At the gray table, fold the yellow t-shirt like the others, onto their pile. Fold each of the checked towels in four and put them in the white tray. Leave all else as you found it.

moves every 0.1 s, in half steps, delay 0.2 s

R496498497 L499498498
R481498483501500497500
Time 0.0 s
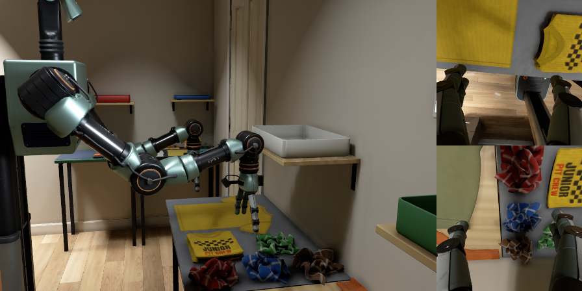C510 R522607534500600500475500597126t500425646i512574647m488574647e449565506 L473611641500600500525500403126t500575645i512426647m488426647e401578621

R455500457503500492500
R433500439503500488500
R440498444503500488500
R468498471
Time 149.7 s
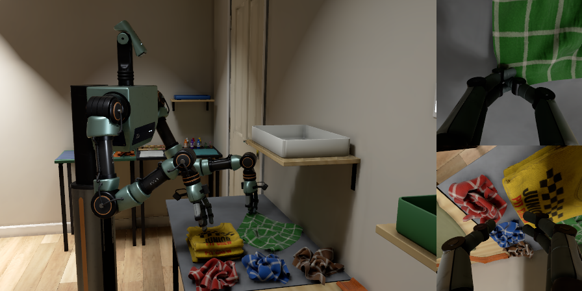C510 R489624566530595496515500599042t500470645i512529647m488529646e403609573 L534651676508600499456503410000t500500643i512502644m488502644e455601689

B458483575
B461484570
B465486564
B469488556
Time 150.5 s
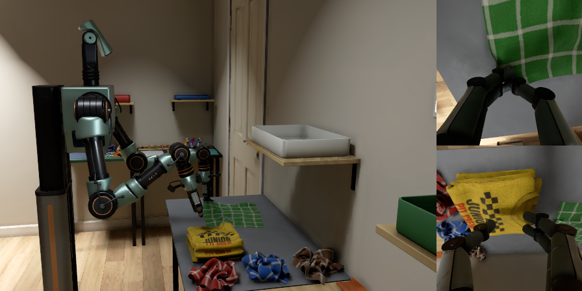C510 R481624598530595507477500597042t500470645i512529647m488529646e399609572 L482651717508600503492503400000t500500643i512502644m488502644e402601699

hold
hold
hold
hold
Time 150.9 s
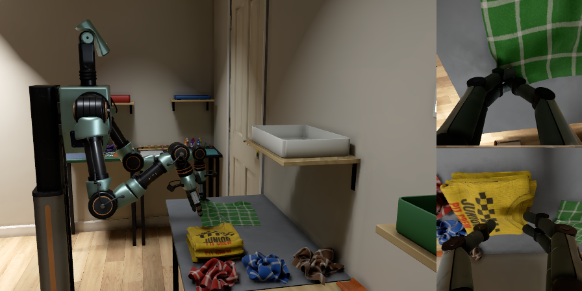C510 R480624600529595508475500597042t500470645i512529647m488529646e399609572 L479651718508600503495503400000t500500643i512502644m488502644e397601699

hold
hold
hold
hold
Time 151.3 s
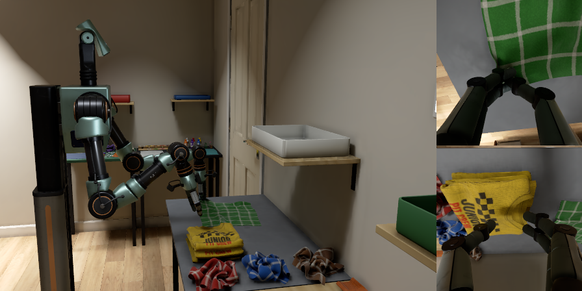C510 R480624600530595508475500597042t500470645i512529647m488529646e399609572 L479651718508600503495503400000t500500643i512502644m488502644e397601699

hold
hold
L499498498
L503498496 B499502500
L507498492 B497504500
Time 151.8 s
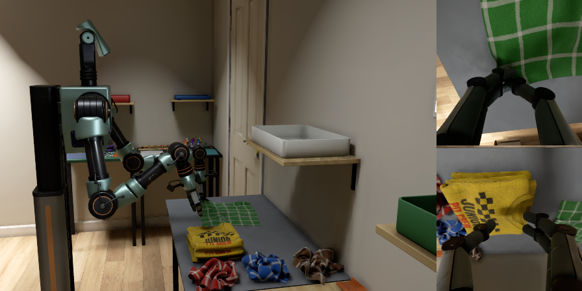C510 R480624600530595508475500597042t500470645i512529647m488529646e399609572 L479651718508600503495503400000t500500643i512502644m488502644e397601699

L508498489 B496507500
L510498489 B494508500
L516496486 B493510500
L519498484 B492511500
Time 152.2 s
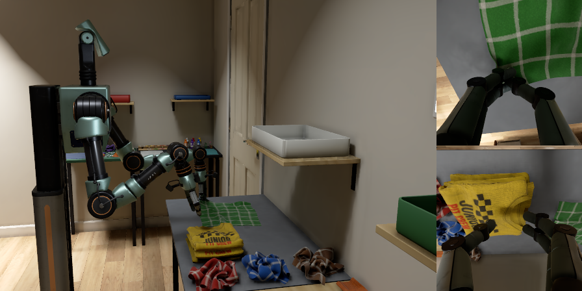C510 R479624601530595508475499597042t500470645i512529647m488529646e397609573 L479651718508600503495503400000t500500643i512502644m488502644e397600699

L521498479 B492513500
L522498481 B492513501
L521498479 B492513501
L521498479 B491513500
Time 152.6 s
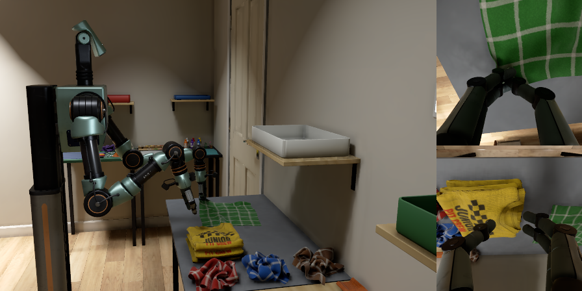C510 R474624605530595508475500597042t500470645i512529647m488529646e393609577 L479651718508600503495503400000t500500643i512502644m488502644e396598701

L521498479 B491513500
L521498479 B492513500
L518496482 B493511500
L516498483 B493510500
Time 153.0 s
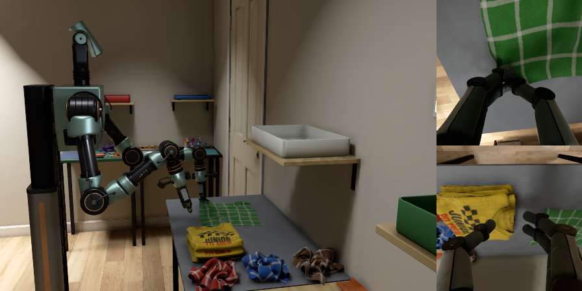C510 R469624610530595508475500597042t500470645i512529647m488529646e388609581 L479651718508600503495503400000t500500643i512502644m488502644e396595703

L516498486 B494509500
L509498487 B495507500
L507496492 B497505500
B498503501
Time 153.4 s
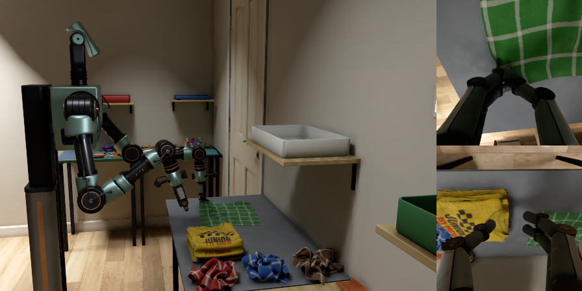C510 R466624613530595508475500597042t500470645i512529647m488529646e384609585 L479651718508600503495503400000t500500643i512502644m488502644e395592705

L501498497
hold
hold
hold
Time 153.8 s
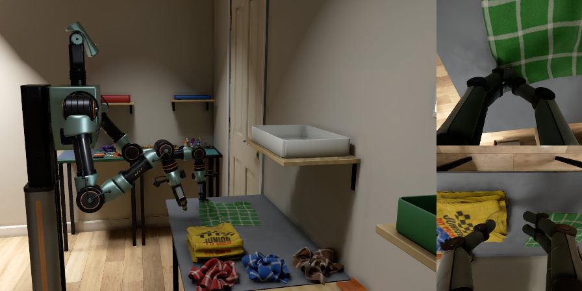C510 R465624614530595508475500597042t500470645i512529647m488529646e383609586 L479651718508600503495503400000t500500643i512502644m488502644e395591706

hold
R506500513504512505500t500502500i500497500m500498500 L498498501498494501500
R516502524511526508500t500505500i500495500m500495500 L498498501498488501500
R522504532512532512500t500505500i500495500 L498498501497484499500
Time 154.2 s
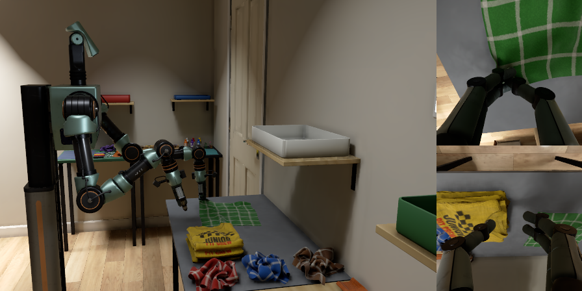C510 R465624614529595508475499597042t500470645i512529647m488529646e383609586 L479651718508600503495503400000t500500643i512502644m488502644e395591706

R521506530512532512500t500505500i500495500m500495500 L498498501497484499500
R519506531512532512500t500503499i500497499m500498499 L496498500498484501500
R516508528511532510500t500510497i500492498m500493498 L496498500496484502500
R516508530511530508500t500503500i500498500m500498500 L497498499496484500500
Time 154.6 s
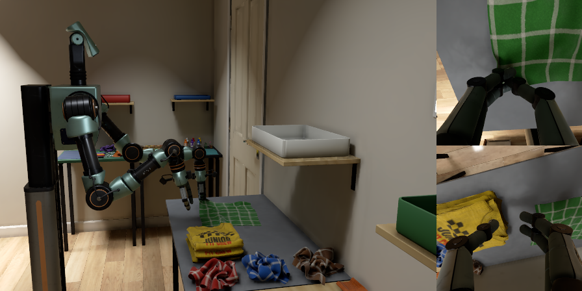C510 R469625620523597511499489599031t500476645i512523647m488524646e389609593 L479651718507600502506501400000t500500643i512502644m488502644e395591706

R518510529511532508500t500506498i500495499m500495499 L498498501497484499500
R518510529510532511500t500496501i500503501m500502501 L496498502498482501500
R518512529510534511500t500496501m500502501 L496498500498482501500
R519512531507534510500i500503501 L497496499498482501500
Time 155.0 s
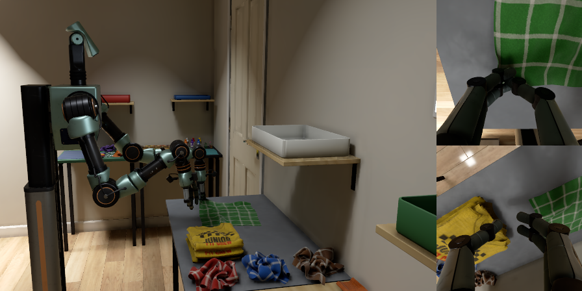C510 R473628626519597513522483596020t500482644i512519646m488519645e393608600 L478651718507600501518499402000t500500643i512502644m488502644e395591707

R518514529507532510500t500498501 L497498499498480501500
R516512530505532511500 L498498501496480502500
R516514528505532511500 L498498501496480502500
R516514528504534509500 L498496501498482501500
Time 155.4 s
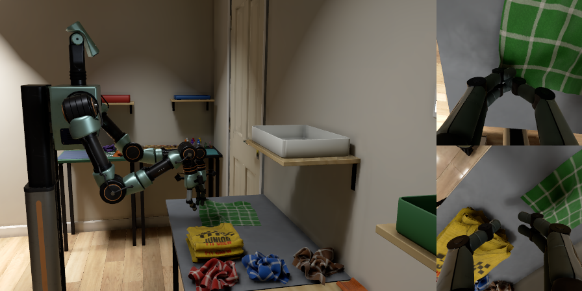C510 R478631632515598514546480587027t500477645i512522647m488521646e398606606 L478651718506600500532498405000t500500643i512502644m488502644e396591707

R515514526502534510500 L496498500498482501500
R513514527502534510500 L496498500498482501500
R514514524503532507500 L497498499498482501500
R512518525503532507500 L498496501498482501500
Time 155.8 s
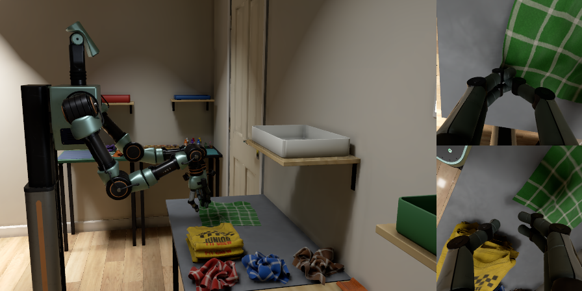C510 R481634638510599514567483572028t500477645i512522647m488522646e402604611 L478651718505600499544497410000t500500643i512502644m488502644e396591708

R514518524504534509500 L497496499498480501500
R512522525502534510500 L497498499498478501500
R512524525502534510500 L497498499497478504500
R512532525504534509500 L498498501497474504500
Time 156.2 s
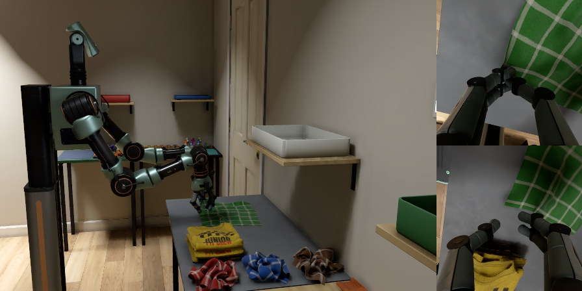C510 R484638643507599514583486554028t500477645i512522647m488522646e405601614 L478651718504600498556496418000t500500643i512502644m488502644e396590708

R514538524504532509500 L496498502497470504500
R511548523501526511500 L496502500497468504500
R509550520499520512500 L496502497498470505500
R503534512499512507500 L496502497499480503500
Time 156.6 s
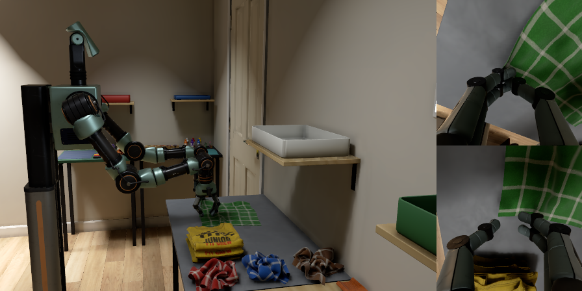C510 R487646649503599515594492532028t500477645i512522647m488522646e409599617 L478651718502600497572496430000t500500643i512502644m488502644e397590709

R499512503
hold
L497496499t500494497i500503498m500503499
hold
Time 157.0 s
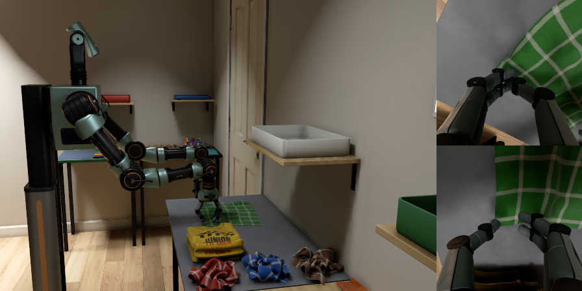C510 R488652651500599514597497525028t500477645i512522647m488522646e413596618 L477652718501600496580497440000t500500643i512502644m488502644e398589709

hold
Lt500494497m500504498
Lt500497498i500502499m500501499
Lt500500499i500499500m500499500
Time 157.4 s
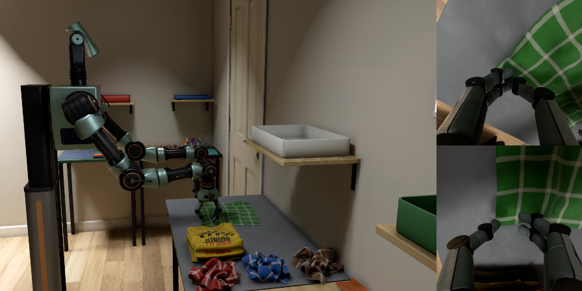C510 R488652651500599514597497526028t500477645i512522647m488522646e412597618 L477652718501600496579497439000t500501643i512500645m488501645e398589709

Lt500503500i500497501m500497501
Lt500504501i500497501m500496501
Lt500503501
R498500501 Lt500503501i500497501
R498504501 Lm500496502
R497510504 Lt500504501i500497501
R495514504499502498500 Lm500496502
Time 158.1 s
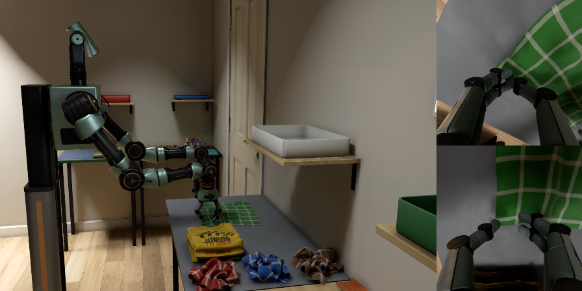C510 R488652651500599514597497526028t500477645i512522647m488522646e412597618 L477652718501600496579497439000t500502643i512499645m488499645e398589709

R495514504 Lt500504501i500496502m500495502
R495514503 Lt500504501
R495512503
R496508502 Lt500505501
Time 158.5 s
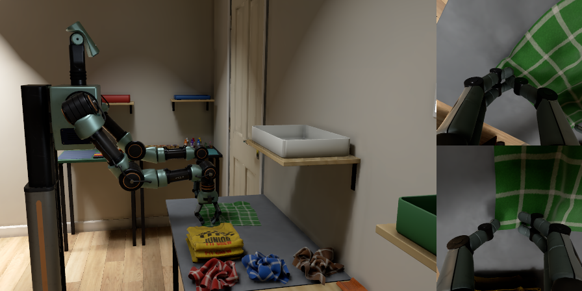C510 R488656652500599514597496525028t500477645i512522647m488522646e412597618 L477652718501600496579497439000t500503642i512499645m488499645e398589709

Li500495502m500494502
R498498501 Lt500505501
hold
hold
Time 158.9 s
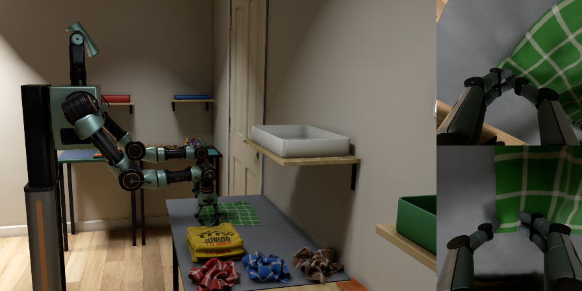C510 R488657652500599514597496525028t500477645i512522647m488522646e412597618 L477652718501600496579497439000t500504642i512497646m488499645e398589709

R497500499 Lt500493497i500506497m500505498
R497502499 Lt500483491i500514492m500513493
Lt500479488i500518490m500518490
R498502501498500501500 Lt500487493i500512494m500511494
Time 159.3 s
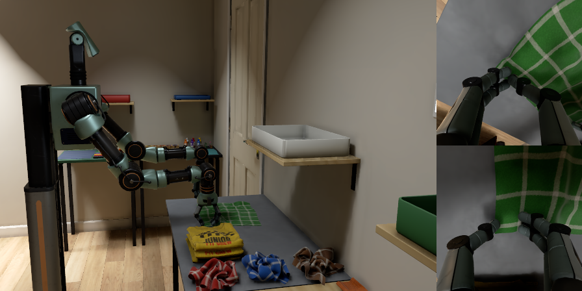C510 R487657652501599514597496525027t500477645i512522647m488522646e412597618 L477652718501600496579497439000t500505642i512496646m488496646e398589709

R498504501m500501501 Lt500495498i500506498m500505498
Lt500501501i500500501m500500501
Lt500505503i500497502m500497502
Lt500505502i500498501
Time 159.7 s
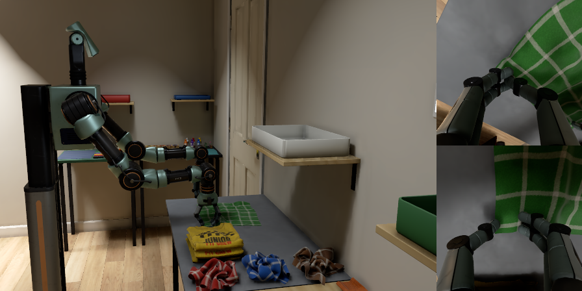C510 R488657652500599513597496525027t500477645i512522647m488521646e412597619 L477652718501600496579497439000t500502641i512497646m488496646e398589709

Rm500502501
hold
Rt500503500i500497500m500498500
R500504500t500505500i500495500m500495500 Lt500493497i500506497m500506497
Ri500495500 Lt500484492i500513493m500514493
R502502499t500505500i500495500m500496500 Lt500481489i500516491m500516491
R503502501t500505500i500495500m500496500 Lt500489494i500509495m500510495
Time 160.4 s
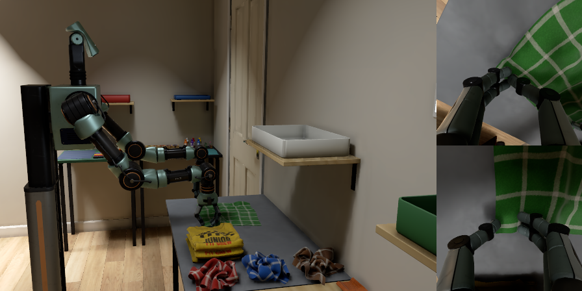C510 R488657653500599513597496525024t500479645i512520647m488520646e412596619 L477652718501600496579497439000t500505643i512496646m488496646e398589709

R504504500t500505500i500495500m500496500 Lt500497498i500504498m500504498
R504502500t500505500i500495500m500496501 Lt500503502i500498501m500499501
Rt500505500i500495500m500497501 Lt500504502i500498501m500498501
R503504501t500505500i500495500m500496501
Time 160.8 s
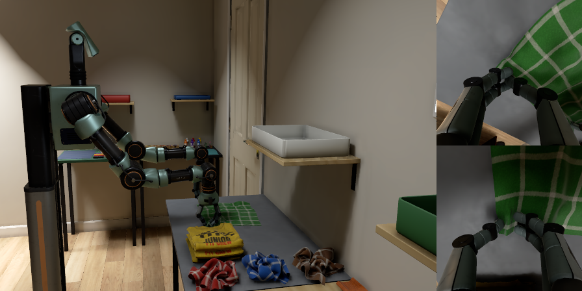C510 R489657653500599513597497525012t500484645i512514647m488514646e413596619 L477652718501600496579497439000t500502641i512498645m488498645e398589709

Rt500505500i500495500m500496500
Rt500505500i500495500m500496500
Rt500505500i500494500m500496501
Rt500505500i500494500
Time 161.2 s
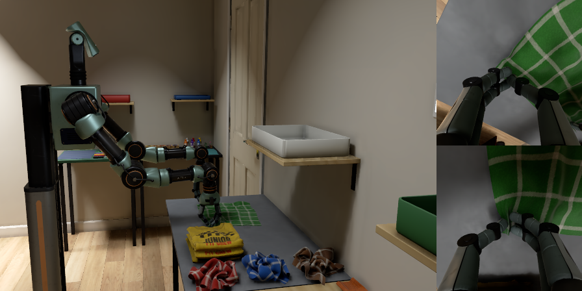C510 R490657653501599513597496525001t500490645i512508647m488509646e414595619 L477652718501600496579497439000t500505643i512496646m488496646e398589709

Rt500506499i500493499m500495500
Rt500506497i500494497m500496498
Rt500516492i500486493m500488495 Lt500501501
Rt500525486i500480489m500482491 Lm500501500
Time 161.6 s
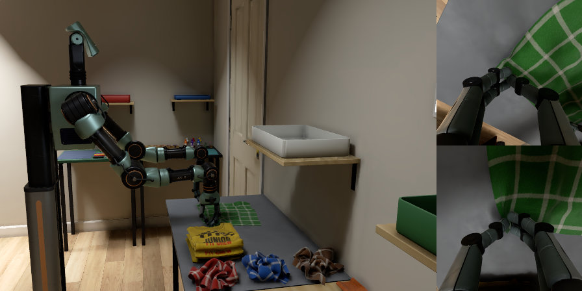C510 R490657653501599513597496525000t500492646i512505648m488507647e414595619 L477652718501600496579497439000t500505643i512496646m488496646e398589709

Rt500527484i500477488m500479490 Li500501500
Ri500478488
R496496497500500500500m500480490 L496494500499498498500t500500501
R496474495502500499500 L484482499495496494500
R497452495504500498500t500525485i500480489 L477470498490494489500
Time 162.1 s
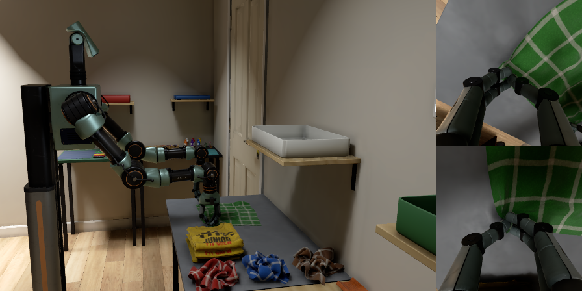C510 R490657653501599513597496525000t500494646i512503647m488506646e414595619 L477652718501600496579497439000t500505643i512496646m488496646e398589709

R496440495503500496500t500519489i500485492m500485493 L475464499488496488500
R496440497503500496500t500513494i500490495m500490496 L479460499490496489500
R497440499505500496500 L485458501492498488500
R499440498506500493500 L490454498494498487500
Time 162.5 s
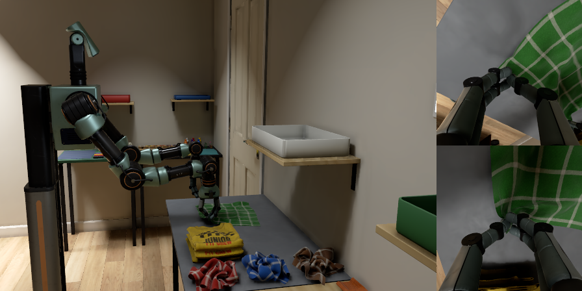C510 R489648652502599515597494525000t500494646i512503647m488506646e413596619 L474646718508599490581487442000t500504644i512496647m488496647e391594709

R496440500507500492500 L493448499497500488500
R495440498507500492500 L495442498497500488500
R495444498506500490500 L495442498499500489500i500502499
R495446498508500489500 L495442498499498489500m500502499
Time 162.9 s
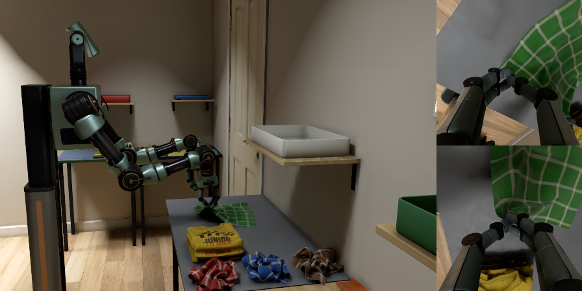C510 R489636652507598519596488524000t500494646i512503647m488506647e411597619 L472636718517598486580478444000t500504644i512496647m488496647e387598708

R495446498508500489500 L496442497499498489500
R494446496508502489500 L496442500498500487500
R492444497508502489500 L495442498498500487500
R492442497508500489500 L493442499498500487500
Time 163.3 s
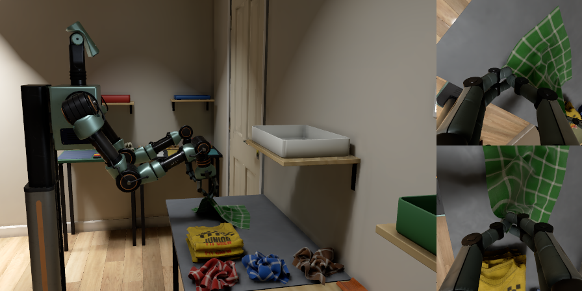C510 R489625652515596524595479523000t500494646i512503647m488506647e409598619 L472624717525596486578471445000t500504644i512496647m488496647e386598707

R492440497510500489500 L492440497499498485500t500499500
R492442497510500489500 L490442498499498485500
R489442496510502489500 L489442496498500486500
R489442496508502489500 L489442496498500486500
